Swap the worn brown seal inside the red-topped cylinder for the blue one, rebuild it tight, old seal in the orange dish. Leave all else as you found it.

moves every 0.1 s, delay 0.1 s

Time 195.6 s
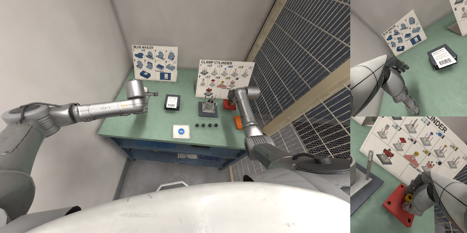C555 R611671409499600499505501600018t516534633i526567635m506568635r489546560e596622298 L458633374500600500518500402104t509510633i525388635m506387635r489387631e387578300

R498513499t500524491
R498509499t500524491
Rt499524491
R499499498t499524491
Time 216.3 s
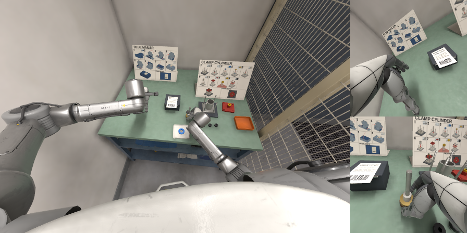C555 R528679383456587523546500589025t514521635i516578636m507547580r489544572e576640268 L459633374500600500518500402104t509510633i525388635m506387635r489387631e388578300

Rt501514497i502488497m500500496r500500497
Rt501513497i501488497r500500497
Rt501515497i501486497m500500497r500500497
Rt501515497m500500497r500500497
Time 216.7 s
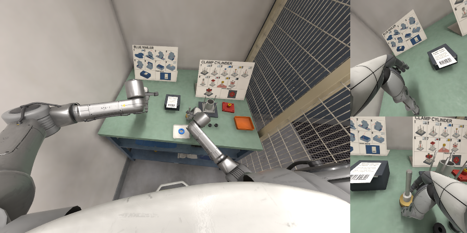C555 R528679383456587522546500589023t514522634i517576635m507547576r489544568e576640268 L459633374500600500518500402104t509510633i525388635m506387635r489387631e388578300

Rt501515497m500500497r500500497
R500498499t501514498m500500497r500501497
R500494499t501514498m500500497r500501497
R500490499t501514498m500500497r500501497
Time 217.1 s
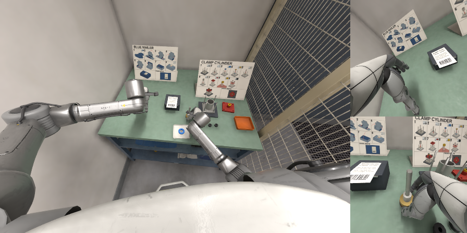C555 R528679383456587522546500589023t514522634i516576635m507547573r489544564e576640268 L459633374500600500518500402104t509510633i525388635m506387635r489387631e388578300

R501486500t501514497m500500497
R501482499t501515497m500501498r500501498
R500474499t501515497m500501498
R500468499t501514497m500501499r499501499
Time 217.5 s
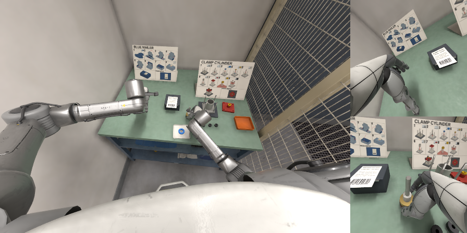C555 R528673383456587523546500589023t514522634i516577635m507548569r489545561e577639269 L459633374500600500518500402104t509510633i525388635m506387635r489387631e388578300

R500464500t501514497e505496511
R500462499t501514497r500501500e506495513
R500462499t501514497e504496514
R500463500t501514497e501496515
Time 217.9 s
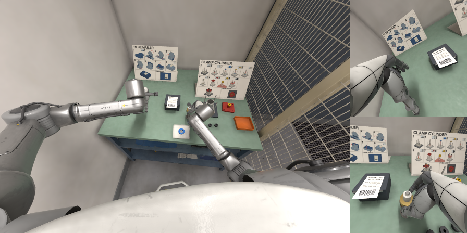C555 R528660383456587523546500589024t514523634i516577635m507549568r489546560e578638272 L459633374500600500518500402104t509510633i525388635m506387635r489387631e388578300

R500470500t500514497e500496513
R500478499t500514497e500497510
R500488499t500514497e500498507
R500495499t500514497
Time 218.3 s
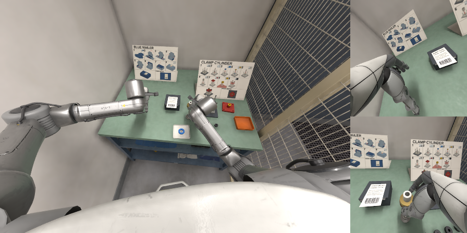C555 R528646383456587523546500589024t514523634i516577635m507549568r489547560e579637277 L459634374500600500518500402104t509510633i525388635m506387635r489387631e388578300

Rt500514497
Rt500514497i502485497
Rt500514497
Rt500514497
Rt500514497
Rt500515497i502486497
R502499499t500515497
R508498498t500515497
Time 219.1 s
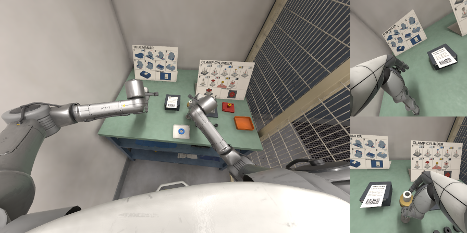C555 R528646383456587522546500589024t514522634i516576635m507549568r489547560e579637277 L459634374500600500518500402104t509510633i525388635m506387635r489387631e388578300

R516497496500501500500t500515497
R529496494500503500500t500515498
R539496493501504500500t500515498
R547499492501505500500t500515497e525498485
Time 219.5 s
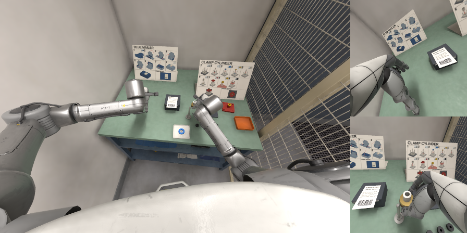C555 R537645382456587524548500588024t514522634i517576635m507549568r489547560e583637275 L459634374500600500518500402104t509510633i525388635m506387635r489387631e388578300

R551500491500506500500t500515497e526497484
R553502490500508500500t500515497e523497482
R553504490500509500500t500514497e519497481
R552505491500510500500t500514497e516497482
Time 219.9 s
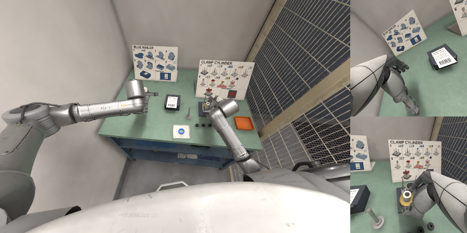C555 R559646379459586528557500582024t514522634i517576635m507549568r489547560e593636267 L459633374500600500518500402104t509510633i525388635m506387635r489387631e387578300

R552506491500511499500t500515497e514497483
R551509491500511499500t500515497e512497483
R551511490500511500500t500515497e511498484
R551511490500511500500t500515497e510498485
